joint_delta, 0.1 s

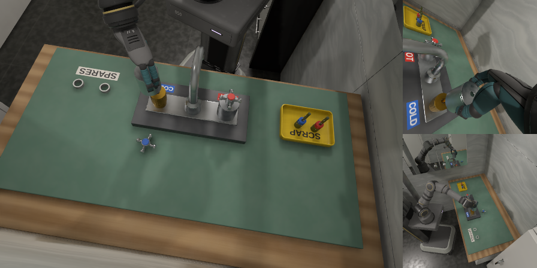R joints 126 -40 109 94 78 72 -92, 527 115 174, 1 0 -100, 55 83 0, 47, tips 12 10 104, 20 69 105, 5 69 105. Torso joints 481. Base. Camera 752 372 616, -35 -16 -92, -53 85 5

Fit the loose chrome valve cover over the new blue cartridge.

R464520486536488494488485t500514498i499494499m500492498 B500500500
